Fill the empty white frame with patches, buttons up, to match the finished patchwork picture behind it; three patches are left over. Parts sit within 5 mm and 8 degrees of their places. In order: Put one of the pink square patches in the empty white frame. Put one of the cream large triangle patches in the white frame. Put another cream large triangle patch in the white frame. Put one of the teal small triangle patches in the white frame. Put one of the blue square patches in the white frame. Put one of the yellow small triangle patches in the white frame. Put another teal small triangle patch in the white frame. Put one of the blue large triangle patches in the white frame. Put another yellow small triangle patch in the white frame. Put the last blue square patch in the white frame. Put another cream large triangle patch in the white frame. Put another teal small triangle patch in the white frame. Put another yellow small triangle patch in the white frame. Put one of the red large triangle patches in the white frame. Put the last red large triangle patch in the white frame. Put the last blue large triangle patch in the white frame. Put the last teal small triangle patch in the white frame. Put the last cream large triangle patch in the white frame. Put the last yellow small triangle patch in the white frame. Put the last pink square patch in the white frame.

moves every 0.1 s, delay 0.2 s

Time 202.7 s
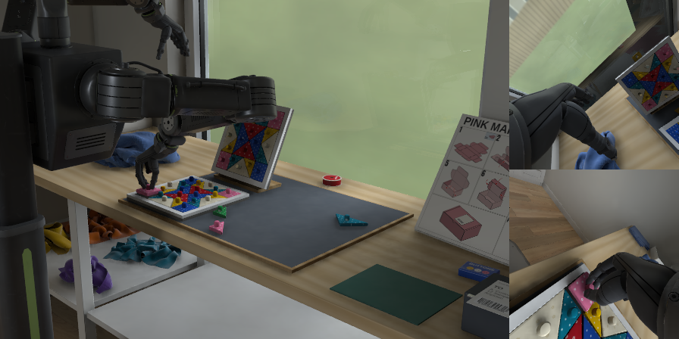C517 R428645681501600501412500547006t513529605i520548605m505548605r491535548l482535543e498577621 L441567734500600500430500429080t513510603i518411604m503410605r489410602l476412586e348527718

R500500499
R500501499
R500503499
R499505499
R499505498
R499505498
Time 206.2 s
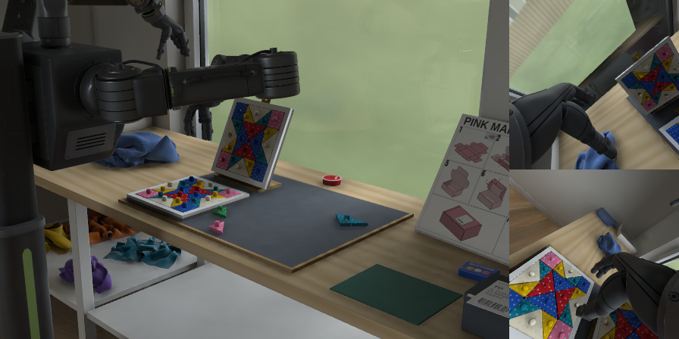C517 R465610682500600501432499573060t512503604i520575605m505575605r491534556l482533550e509559598 L441567734500600500430500429080t513510603i518411604m503410605r489410602l476412586e348527718

R508496500
hold
R500499499500500500500
hold
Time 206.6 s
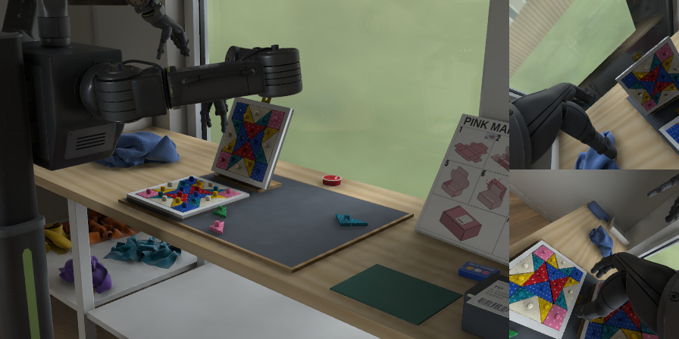C517 R473606683500600500437500578060t512503604i520575605m505575605r491534556l482533550e509557595 L441567734500600500430500429080t513510603i518411604m503410605r489410602l476412586e348527718

hold
hold
hold
hold
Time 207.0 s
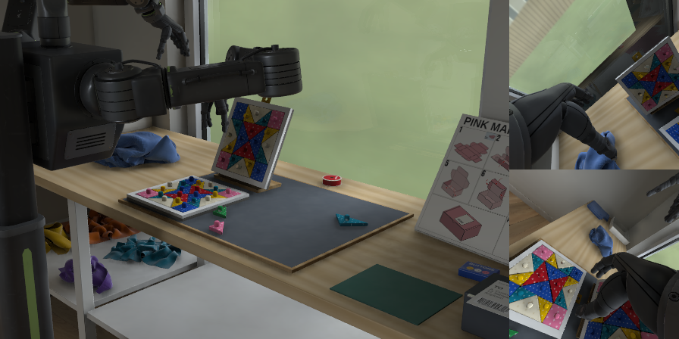C517 R473606683500600500437500578060t512503604i520575605m505575605r491534556l482533550e509557595 L441567734500600500430500429080t513510603i518411604m503410605r489410602l476412586e348527718

hold
hold
hold
hold
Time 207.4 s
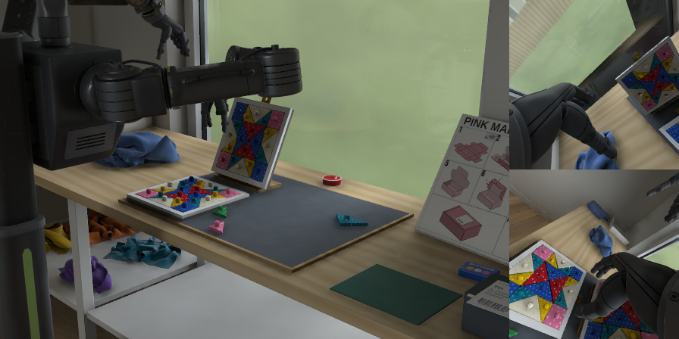C517 R473606683500600500437500578060t512503604i520575605m505575605r491534556l482533550e509557595 L441567734500600500430500429080t513510603i518411604m503410605r489410602l476412586e348527718

done
